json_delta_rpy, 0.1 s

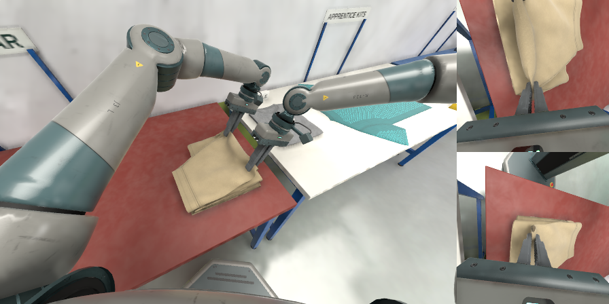R 472 -47 86, -21 39 -90, -44 78 44, 8. L 649 52 86, -21 39 -90, -43 78 44, 7. Base. Head 5 47. Camera 136 5 521, 68 6 -73, 8 -100 0

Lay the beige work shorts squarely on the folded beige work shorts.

{"right": {"position": {"x": 1.0, "y": -1.8, "z": -5.4}, "rotation": {"roll": 0.6, "pitch": 0.3, "yaw": -0.4}, "grip": 0.03}, "left": {"position": {"x": 1.0, "y": -2.5, "z": -4.7}, "rotation": {"roll": 0.6, "pitch": 0.4, "yaw": 0.0}, "grip": 0.04}}
